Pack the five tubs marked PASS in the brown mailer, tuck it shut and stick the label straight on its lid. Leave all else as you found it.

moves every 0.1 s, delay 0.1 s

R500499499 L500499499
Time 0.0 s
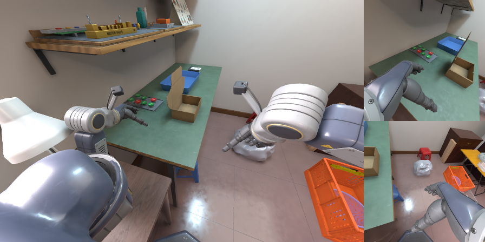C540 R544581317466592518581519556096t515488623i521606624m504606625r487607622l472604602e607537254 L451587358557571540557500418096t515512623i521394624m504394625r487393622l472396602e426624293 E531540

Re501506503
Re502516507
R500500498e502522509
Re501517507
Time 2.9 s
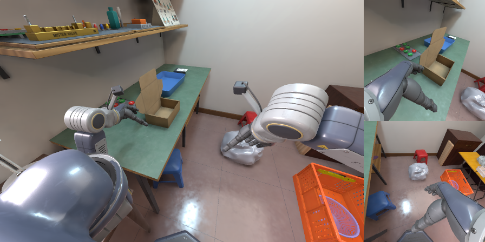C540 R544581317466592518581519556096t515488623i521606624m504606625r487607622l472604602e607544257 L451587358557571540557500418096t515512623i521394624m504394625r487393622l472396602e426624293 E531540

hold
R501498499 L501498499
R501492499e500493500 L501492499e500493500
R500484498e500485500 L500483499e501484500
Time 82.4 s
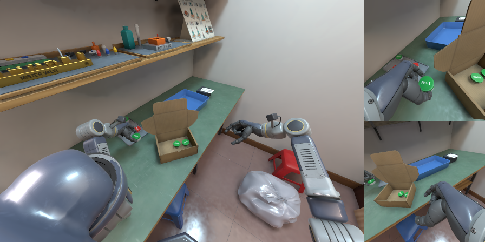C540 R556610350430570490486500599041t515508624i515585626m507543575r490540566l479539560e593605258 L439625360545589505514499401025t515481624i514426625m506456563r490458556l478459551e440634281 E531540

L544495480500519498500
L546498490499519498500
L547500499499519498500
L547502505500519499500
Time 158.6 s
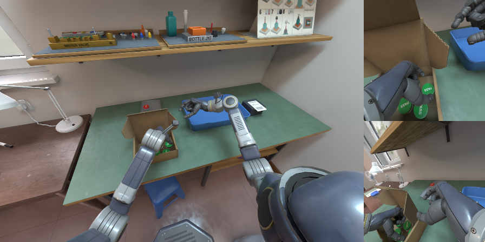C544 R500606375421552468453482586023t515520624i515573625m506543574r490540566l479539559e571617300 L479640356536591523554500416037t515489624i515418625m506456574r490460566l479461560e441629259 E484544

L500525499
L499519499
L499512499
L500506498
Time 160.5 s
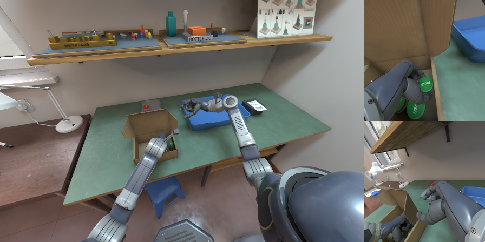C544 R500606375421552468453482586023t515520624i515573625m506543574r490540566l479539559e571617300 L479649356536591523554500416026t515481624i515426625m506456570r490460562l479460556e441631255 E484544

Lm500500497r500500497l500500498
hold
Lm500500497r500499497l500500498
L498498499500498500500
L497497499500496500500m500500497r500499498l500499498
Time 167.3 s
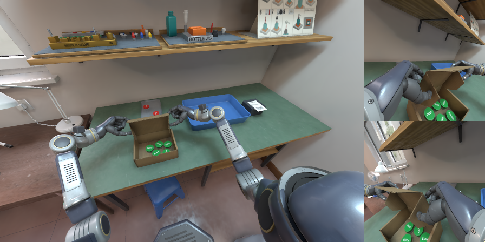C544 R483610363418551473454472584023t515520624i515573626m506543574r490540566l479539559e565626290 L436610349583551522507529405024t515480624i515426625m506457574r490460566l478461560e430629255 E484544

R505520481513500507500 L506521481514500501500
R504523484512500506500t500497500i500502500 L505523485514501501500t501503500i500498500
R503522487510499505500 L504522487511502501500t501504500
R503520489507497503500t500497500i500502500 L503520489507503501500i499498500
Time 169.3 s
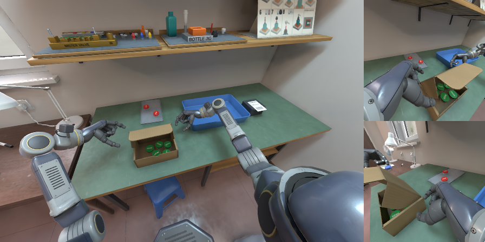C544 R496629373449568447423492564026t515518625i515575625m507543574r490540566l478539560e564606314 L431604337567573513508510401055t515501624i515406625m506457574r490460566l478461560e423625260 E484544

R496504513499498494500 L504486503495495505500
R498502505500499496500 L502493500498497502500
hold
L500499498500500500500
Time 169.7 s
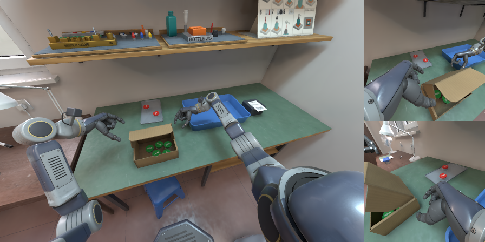C544 R495631378457571444421500561026t515518625i515575625m507543574r490540566l478539560e561601318 L432599339561578513514505401055t515501624i515406625m506457574r490460566l478461560e422623263 E484544

hold
hold
R494504497 L521493506497497503500
R487508494e496502500 L541486512494494506500e504488520
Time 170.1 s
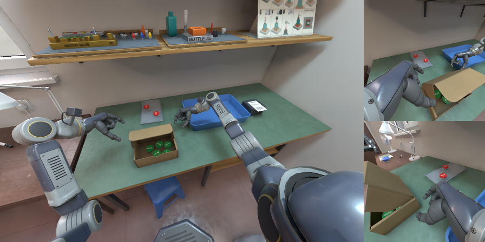C544 R495631378457571444421500561026t515518625i515575625m507543574r490540566l478539560e560601318 L433599339561578513515504401055t515501624i515406625m506457574r490460566l478461560e422622265 E484544

R486509493 L549483514494493507500
R487509493 L548484514494493506500
R487508493 L546489513495494505500
R488507492 L543496512497495503500
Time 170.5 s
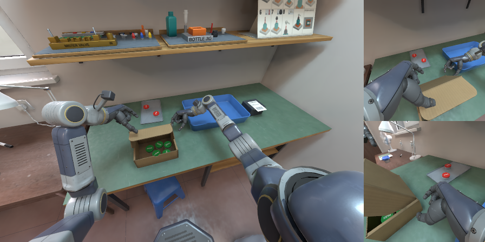C544 R488636375457571444421500561026t515518625i515575625m507543574r490540566l478539560e558604317 L453593346552585510525496403055t515501624i515406625m506457574r490460566l478461560e427614277 E484544

R491505492 L541502511
R494502492 L539507510500500501500
R496502493 L534510507
R497502493 L528512504500500500500
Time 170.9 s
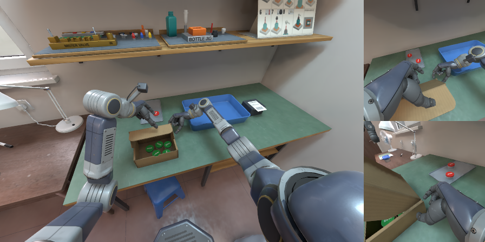C544 R484638372457571444421500561026t515518625i515575625m507543574r490540566l478539560e558606315 L471595351549587510528495404055t515501624i515406625m506457574r490460566l478461560e434613280 E484544

L517514499
L506516493500500501500
R499499498 L502516491
L501517491499500502500
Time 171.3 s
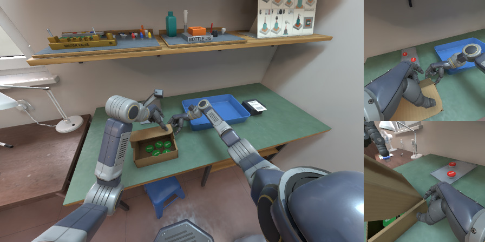C544 R484638371457571444421500561026t515518625i515575625m507543574r490540566l478539560e558607314 L478601350548587509528495404055t516501624i515406625m506457574r490460566l478461560e436617276 E484544

L502517493498500505500t499499500
L502517497498501508500
L501518500497501511500
L501518501497500512500t498497500
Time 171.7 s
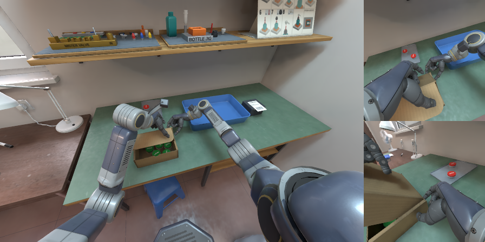C544 R484638371457571444421500561026t515518625i515575625m507543574r490540566l478539560e558607314 L478608349542590507528494404057t516503624i515406625m506457574r490460566l478461560e437619275 E484544

L500517503497500512500
L500517505497501512500t498495501e499494506
L499517507498501510500t498494501e498495505
R499500498i500498500 L498515509499500507500t498493501
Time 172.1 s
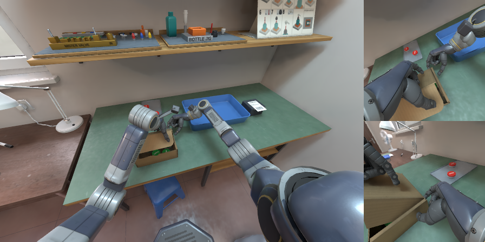C544 R484638371457571444421500561027t515518625i515577625m507543574r490540566l478539560e558607315 L478616350525597501528494404059t515505624i515406625m506457574r490460566l478461560e437617277 E484544

L498509506t498491501
Lt499490501
R500500497i500497500 Lt499489501
Ri500496500 L499501499
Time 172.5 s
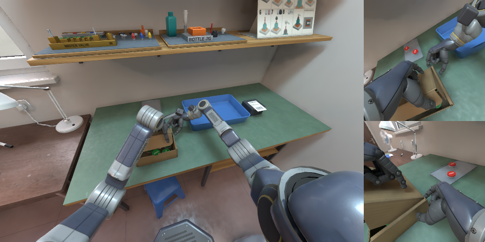C544 R484638371457571445421500561027t515518625i515577625m507543574r490540566l478539560e558607314 L478620352518598500528494404058t514504624i515406625m506457574r490460566l478461560e437616278 E484544

Ri501495500 Lt499490501
L499500500500500500500t500490501
Ri501494500
Ri501494500 Lt500491501
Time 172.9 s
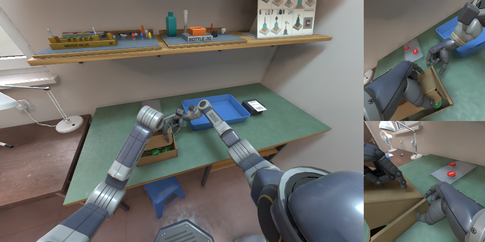C544 R484638371457571445421500561027t515518625i515577626m507543574r490540566l478539560e558607314 L478621352518598499528494404055t515501624i515406625m506457574r490460566l478461560e437616278 E484544

hold
Ri501494500 L499499499
Ri501493499 Lt500492501
R500500497499499500500
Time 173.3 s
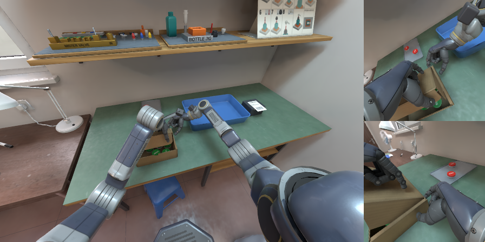C544 R484638371456571445421500561027t515518625i515577626m507543574r490540566l478539560e559607314 L478621352518598499528494404053t515499624i515406625m506457574r490460566l478461560e437616278 E484544

L500504497504500501500t499493501
Ri501492499 L501512494508500502500t499494501
L501517491512500503500
L502518490515500503500t500495501i501499500
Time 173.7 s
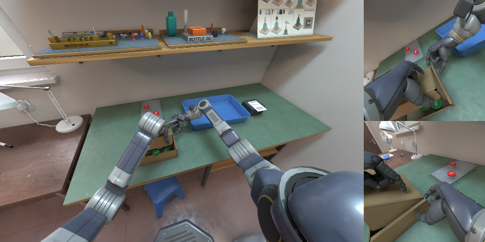C544 R484638371457570444421500561027t515518625i515576625m507543574r490540566l478539560e558607314 L478624351515599507528502404053t515499625i515406625m506457574r490460566l478461560e437619274 E484544

R499499498 L502513491508500501500t500505500i501491499
R499499500i502493499 L501506493496500498500t500510499i500488498
R500499504 L501503494490500497500t501511498i500490498m500500501
R502496507 L502503494489500497500t501508498i500496499
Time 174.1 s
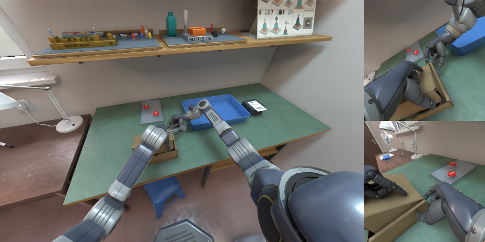C544 R484638372457570443421500561024t515518625i516570625m507543574r490540566l478539560e557606315 L479629347515598509528504404069t514509624i515395624m506456574r490460566l478461560e437624268 E484544

R508490507i499501500 L502504494492500497500
R515484506i499505501 L502507493495500498500t500502500
R520479506i498506501 L501509493
R521475506i499504501 L501509494i500506502
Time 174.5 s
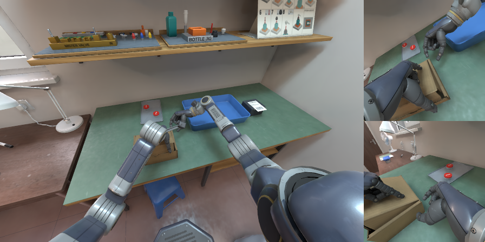C544 R490632376457570444421500561025t515518625i515573625m507543574r490540566l478539560e559603318 L480630346518598502528497404076t515513623i515389621m506456575r490460566l478461560e437624269 E484544

R515481504 L501499495i500508503
R506491501 L500484497i500509503
L496481487i500508503
L490489469i500501500
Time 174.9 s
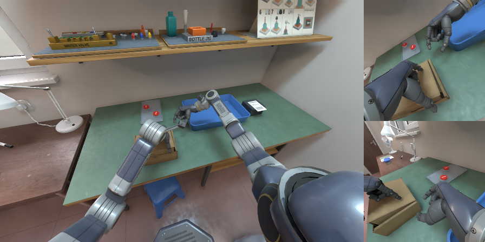C544 R494627377457570444421500561026t515518625i515575626m507543574r490540566l478539560e561601318 L479626342518598501528495404071t515513623i515397624m506456575r490460566l478461560e437623269 E484544

L486496458i500498499
L485498457i500497499
L489499468499500500500
L495500484
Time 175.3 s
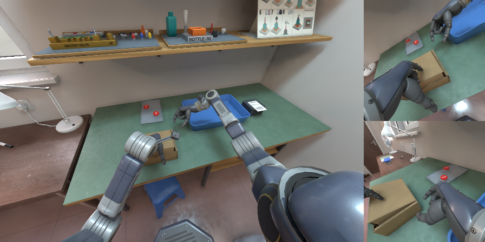C544 R494627377457570444421500561026t515518625i515575626m507543574r490540566l478539560e561601318 L474625327518598501528495404072t515513623i515395624m506456575r490460566l478461560e436628261 E484544

L498500495
hold
hold
hold
hold
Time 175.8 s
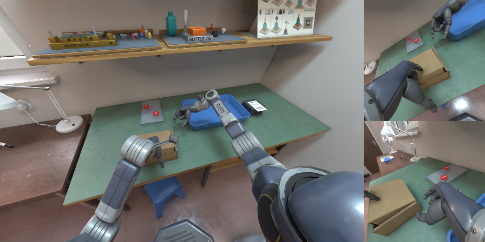C544 R494627377457570444421500561026t515518625i515575626m507543574r490540566l478539560e561601318 L473625325518598500528495404072t515513623i515395624m506456575r490460566l478461560e436629258 E484544

hold
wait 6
L500510494
L501519491
L501519492
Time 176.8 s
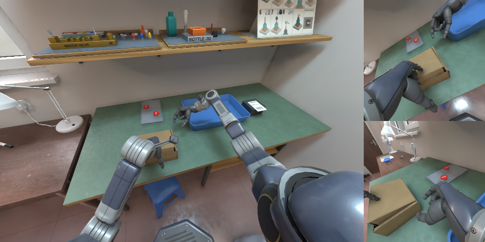C544 R494627377457570444421500561026t515518625i515575626m507543574r490540566l478539560e561601318 L474628324518598500528495404073t515513623i516393623m506456575r490460566l478461560e436631253 E484544

L500513496e498504488
R500499499 L499507498i499503501e497502495
L499500499
L499485499i499504501
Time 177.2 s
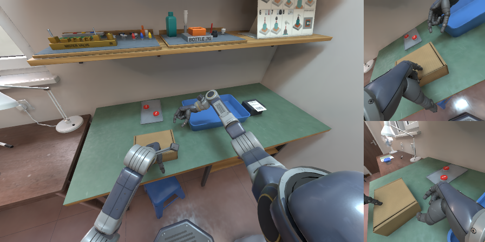C544 R494627377457570444421500561026t515518625i515575626m507543574r490540566l478539560e561601318 L474633323518598500528495404074t515513623i516392623m506456575r490460566l478461560e436632250 E484544

L499472499
L500476499i500501500
L500488499i500498500
hold
